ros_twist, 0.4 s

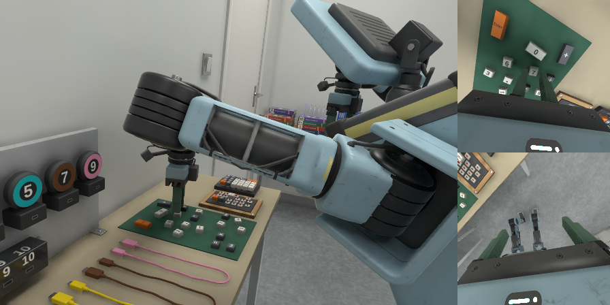R 330 -156 233, 0 0 -100, 0 -100 0, 110. L 555 229 32, 0 0 -100, 63 -78 0, 25. Base. Camera -35 717 398, 64 -72 -27, -73 -68 10

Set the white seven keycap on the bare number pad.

right_twist: {linear: {x: 0.000, y: 0.000, z: 0.000}, angular: {x: 0.00, y: 0.00, z: 0.00}}
right_gripper: {position: 0.110}
left_twist: {linear: {x: 0.000, y: 0.001, z: -0.028}, angular: {x: 0.00, y: 0.00, z: 0.00}}
left_gripper: {position: 0.025}
cmd_vel: {linear: {x: 0.000, y: 0.000}, angular: {z: 0.000}}
